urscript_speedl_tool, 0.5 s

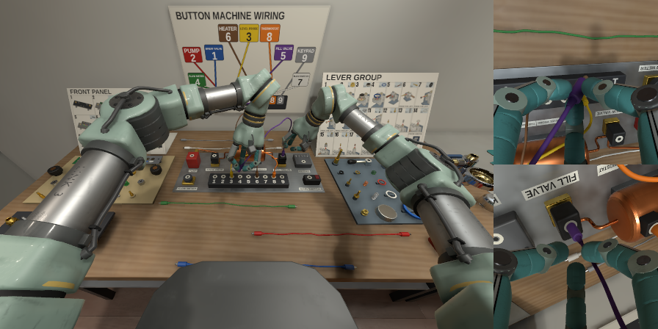R 174 424 571, -31 91 29, -64 -42 64, 13, tips 0 -16 144, 13 7 145, -11 7 145. L -17 386 409, -22 97 -13, -83 -26 -50, 9, tips 0 15 145, 10 -7 145, -9 -7 144. Base. Head 0 42. Camera 547, 0 68 73, 100 0 0

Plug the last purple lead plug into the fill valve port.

speedl(in_tool([0.070, -0.117, -0.089, 0.40, 0.02, -0.44]), a=5) # right
rq_move(213) # right
set_thumb([0.000, -0.006, 0.004]) # right
set_index([0.004, 0.002, 0.002]) # right
set_middle([-0.002, 0.002, 0.002]) # right
speedl(in_tool([-0.034, -0.032, 0.023, 0.43, 0.00, -0.12]), a=5) # left
rq_move(255) # left
set_thumb([0.000, 0.000, 0.000]) # left
set_index([0.000, -0.002, -0.002]) # left
set_middle([0.000, 0.000, 0.000]) # left
set_base([0.000, 0.000, 0.000])
set_head([0.00, 0.00])
